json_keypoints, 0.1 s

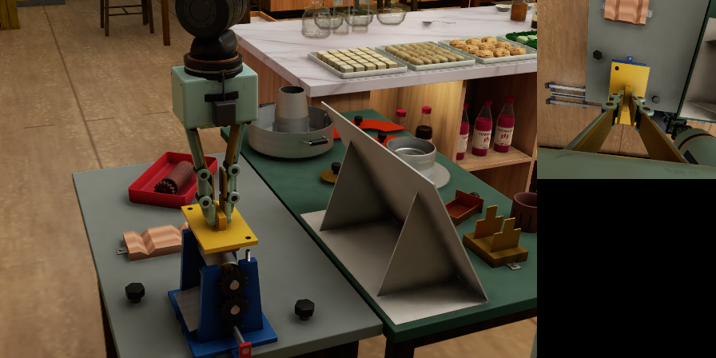R 545 -401 227, 0 0 -100, -100 -1 0, 13. Base. Camera 811 558 756, -31 -85 -43, -94 34 1
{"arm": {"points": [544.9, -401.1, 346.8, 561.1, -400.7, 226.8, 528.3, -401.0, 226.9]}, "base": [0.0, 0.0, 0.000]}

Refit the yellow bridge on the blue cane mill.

{"arm": {"points": [544.9, -401.0, 338.9, 554.9, -400.8, 218.9, 534.6, -400.9, 218.9]}, "base": [0.0, -0.1, 0.000]}
